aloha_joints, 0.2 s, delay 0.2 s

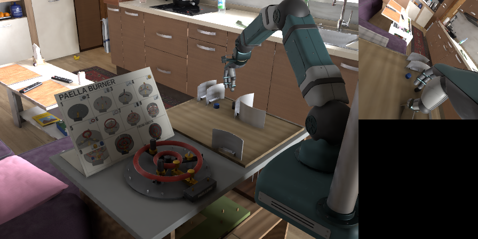R joints 32 46 77 26 0, 640 -347 161, -10 6 -99, 84 -53 -12, 37, tips 15 21 124, 24 73 125, 7 73 125. Torso joints 653. Base. Camera -238 819 751, 63 -62 -46, -70 -72 1
[0.562, 0.806, 1.348, 0.458, 0.003, 0.39, 0.015, 0.021, 0.124, 0.024, 0.073, 0.125, 0.007, 0.073, 0.125, 0.653, 0.000, 0.000, 0.000]

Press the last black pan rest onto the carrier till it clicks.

[0.633, 1.124, 0.757, 0.745, 0.002, 0.39, 0.015, 0.021, 0.124, 0.024, 0.073, 0.125, 0.007, 0.073, 0.125, 0.653, 0.000, 0.000, -0.001]
